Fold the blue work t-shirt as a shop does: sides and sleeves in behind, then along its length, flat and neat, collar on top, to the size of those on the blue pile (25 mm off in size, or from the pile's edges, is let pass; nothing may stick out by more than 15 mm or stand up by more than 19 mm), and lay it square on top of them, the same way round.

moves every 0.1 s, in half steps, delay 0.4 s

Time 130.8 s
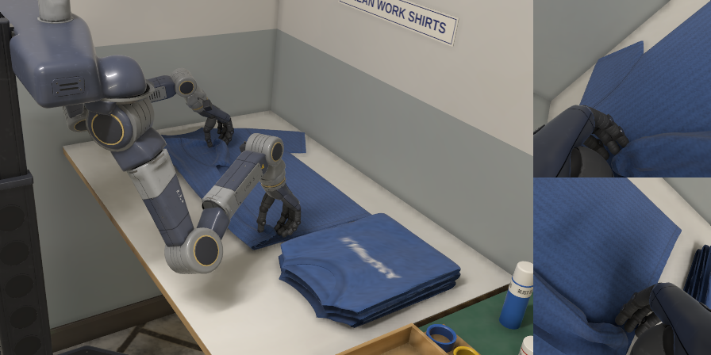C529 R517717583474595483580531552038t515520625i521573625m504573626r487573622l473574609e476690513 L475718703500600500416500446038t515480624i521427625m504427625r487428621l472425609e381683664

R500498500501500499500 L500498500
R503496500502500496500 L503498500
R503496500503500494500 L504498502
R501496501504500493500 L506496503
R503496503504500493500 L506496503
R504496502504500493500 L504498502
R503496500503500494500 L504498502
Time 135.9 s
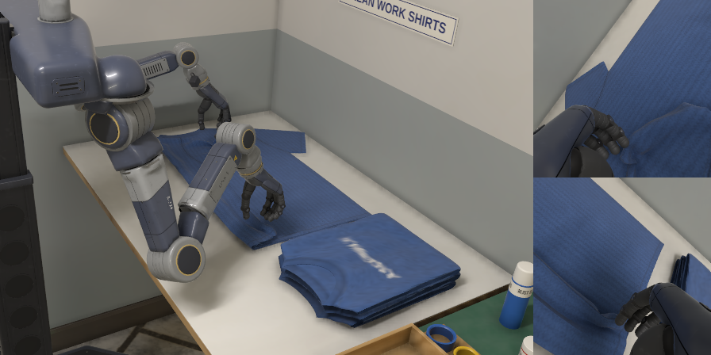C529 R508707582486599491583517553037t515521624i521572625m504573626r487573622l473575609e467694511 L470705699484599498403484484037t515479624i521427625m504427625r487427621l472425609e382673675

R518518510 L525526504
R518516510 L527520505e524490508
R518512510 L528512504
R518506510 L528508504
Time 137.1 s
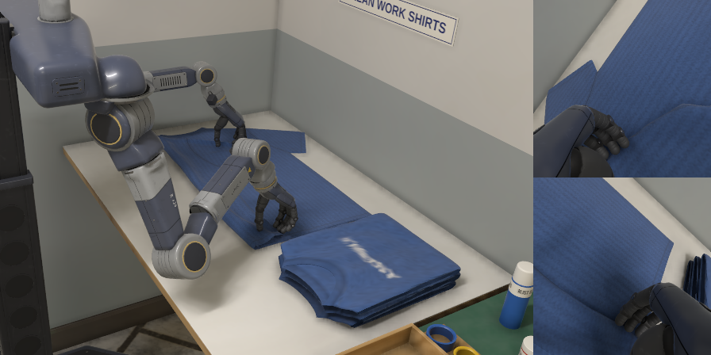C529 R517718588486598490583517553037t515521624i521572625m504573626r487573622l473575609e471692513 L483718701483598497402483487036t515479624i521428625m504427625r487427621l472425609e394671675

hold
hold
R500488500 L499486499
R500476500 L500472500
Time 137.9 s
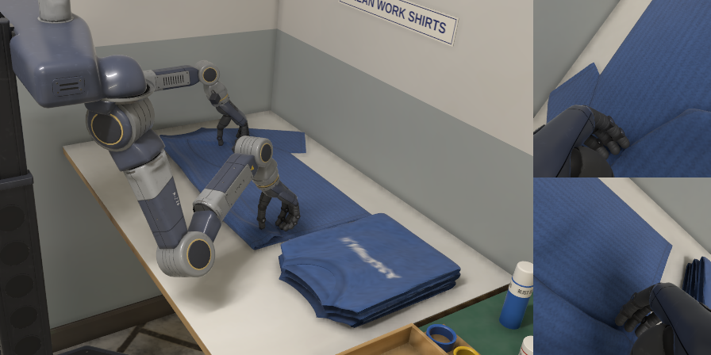C529 R518717589486599491583517553037t515521624i521572625m504573626r487573622l473575609e472692513 L485717701483599498402483487036t515479624i521428626m504427625r487427621l472425609e395671675

R517466495506500492500e517488492 L505462520502486490500
R523466492506500492500 L506462527502484490500
R529470490505500490500 L507464534505484490500
R533472488505500490500 L507468537505484490500e502482511
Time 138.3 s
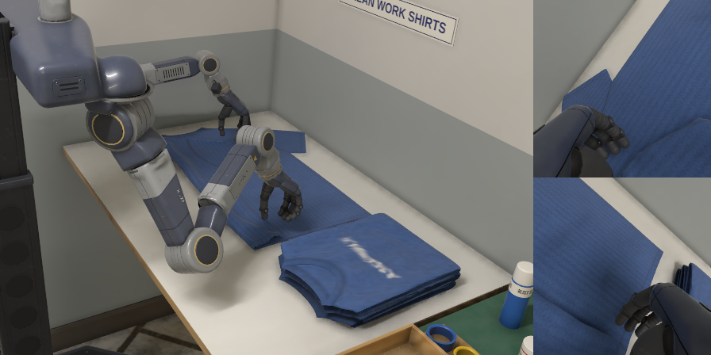C529 R519709589487599492583515553037t515521624i521572625m504573626r487573622l473575609e476690514 L486709703485599498403485483036t515479624i521428626m504427625r487427621l472425609e395668677

R537476487506500492500 L509472538502486490500
R537480487506500492500 L510476540502488490500
R534486487504500493500 L509482536502490493500
R529490490503500494500 L506486530503490494500
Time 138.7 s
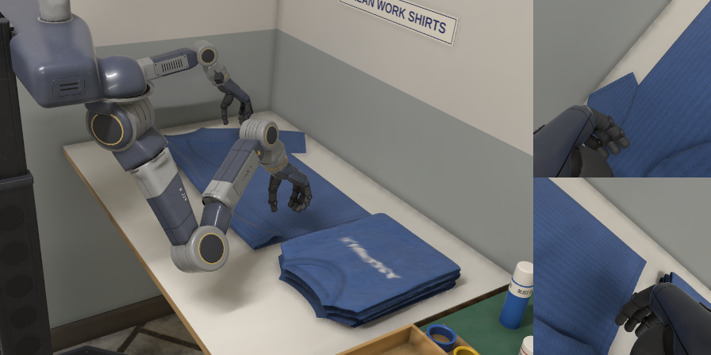C529 R525703587494600496584507554037t515521624i521572625m504573626r487573622l473575609e479688512 L488701709493600499404493472036t515479624i521428626m504427625r487427621l472425609e395667678

R516494493 L505492517
L501496504
R500498497
hold
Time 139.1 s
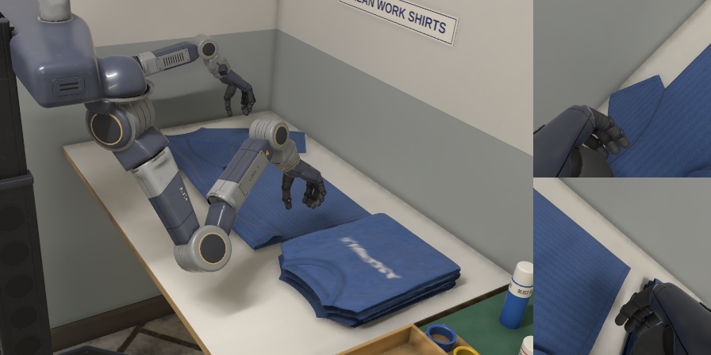C529 R534699585499600499584501554037t515521624i521572625m504573626r487573622l473575609e481686510 L490697718499600499407499463036t515479624i521428626m504427625r487427621l472425609e396663680

L494498497
L482500492499496501500
L468500486497492503500
L455500482497488506500
L448502477497486506500
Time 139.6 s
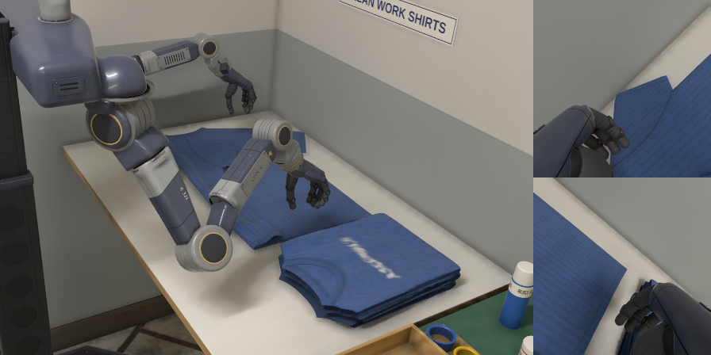C529 R535698585500600500584500554037t515521624i521572625m504573626r487573622l473575609e481685510 L491696719500600500408500462036t515479624i521428626m504427625r487427621l472425609e397663680

L444504476496486507500
L441506476496486507500e463514493
L441506476496484507500
L439508473494482508500
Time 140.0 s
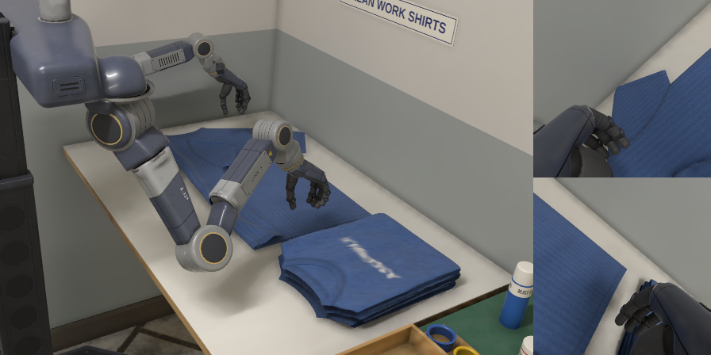C529 R535698585500600500584500554037t515521624i521572625m504573626r487573622l473575609e481685510 L485696717498600499410497456036t515479624i521428626m504427625r487427621l472425609e392665680

L436512473494482508500
L437514474495482510500
L437514474495482510500
L439516473496486507500e465520478
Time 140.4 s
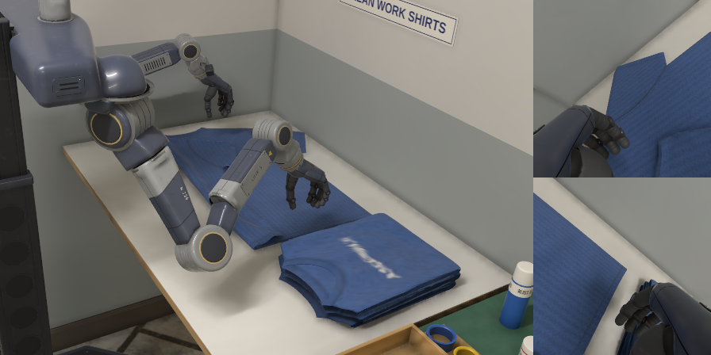C529 R535698585500600500584500554037t515521624i521572625m504573626r487573622l473575609e481685510 L472697712494600495416492447036t515479624i521428626m504427625r487427621l472425609e383670677

L437524474496492504500e457524469
L437530474e456532456
L443536474e461534449
L453540479
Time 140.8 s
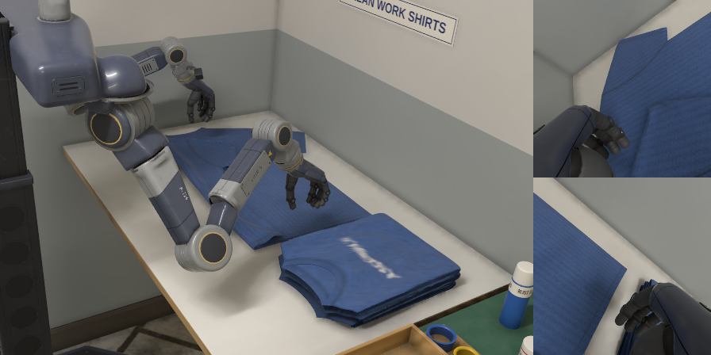C529 R535698585500600500584500554037t515521624i521572625m504573626r487573622l473575609e481685510 L458700706489599490425485436036t515479624i521428626m504427625r487427621l472425609e375676672

L467540485
L479540489
L490540493
L493538496
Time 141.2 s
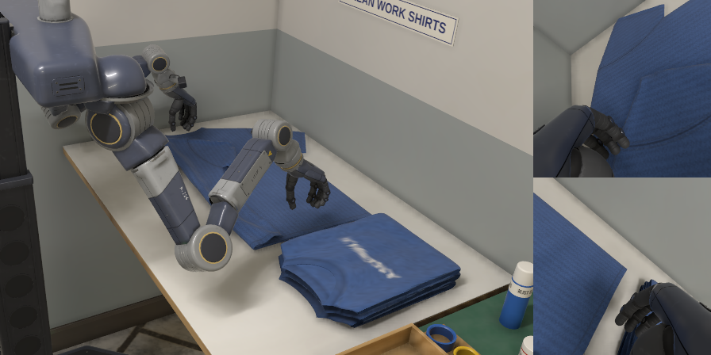C529 R535698585500600500584500554037t515521624i521572625m504573626r487573622l473575609e481685510 L445707700488599488428483433036t515479624i521428626m504427625r487427621l472425609e366683662

L496522498
L499506499
hold
hold
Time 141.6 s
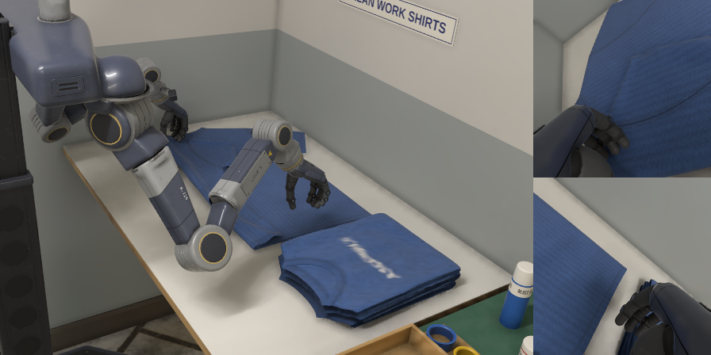C529 R535698585500600500584500554037t515521624i521572625m504573626r487573622l473575609e481685510 L440716698487598488427483433036t515479624i521428626m504427625r487427621l472425609e362688653

L494498497
L492498497
L490498495
L487498495
L486500494
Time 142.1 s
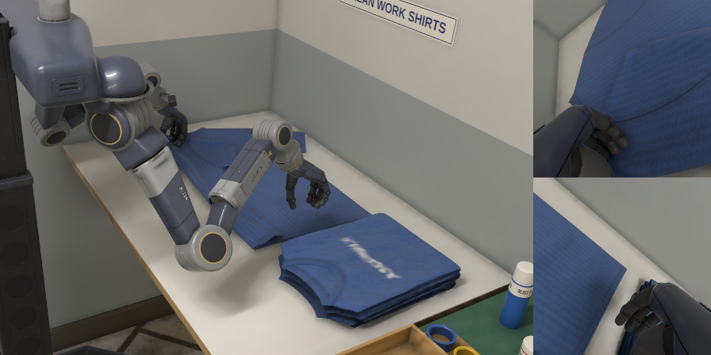C529 R535698585500600500584500554037t515521624i521572625m504573626r487573622l473575609e481685510 L440719697487598488428483433036t515479624i521428626m504427625r487427621l472425609e362689651

L485500492
L483500494e489502491
L483498494
L483498494
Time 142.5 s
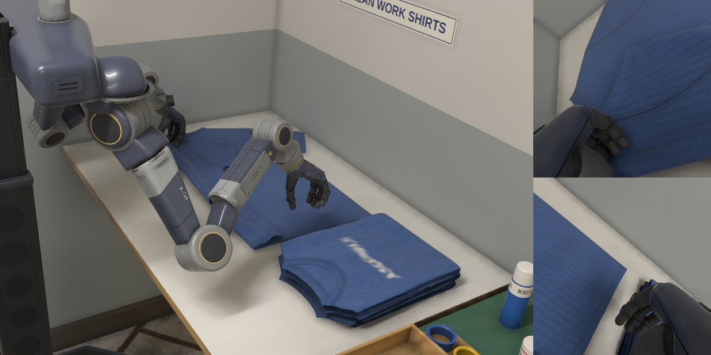C529 R535698585500600500584500554037t515521624i521572625m504573626r487573622l473575609e481685510 L438719697487598488428483433036t515479624i521428626m504427625r487427621l472425609e362690649

L485500492
L485500492
L485500495
L485500495
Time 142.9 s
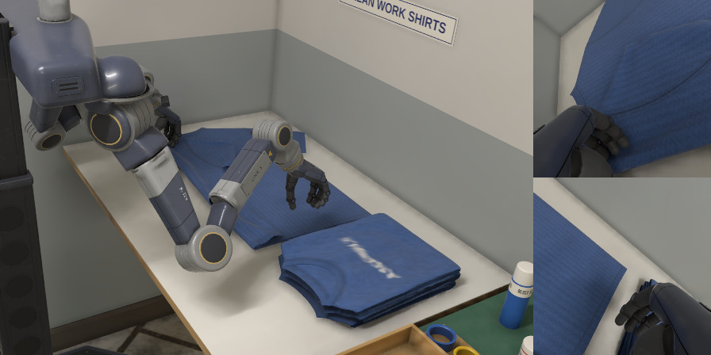C529 R535698585500600500584500554037t515521624i521572625m504573626r487573622l473575609e482685510 L435719696487598488428483433036t515479624i521428626m504427625r487427621l472425609e360691647

L486498494
L489498494i500500499
L490500495
hold
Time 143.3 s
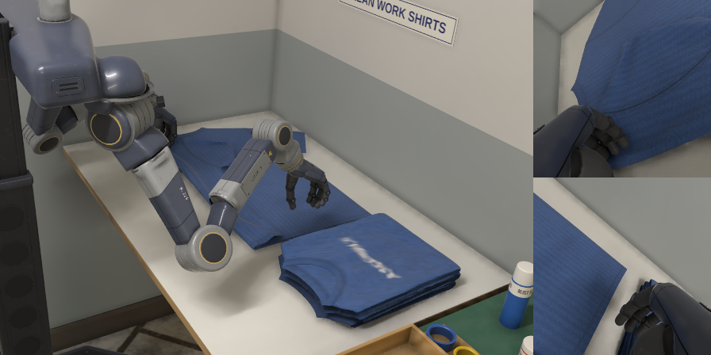C529 R535698585500600500584500554037t515521624i521572625m504573626r487573622l473575609e482685510 L432719694487598488428483433036t515479624i521428626m504427625r487427621l472425609e359692643

hold
hold
R486502502 L499490499501500499500
R472504505 L499480499504500496500
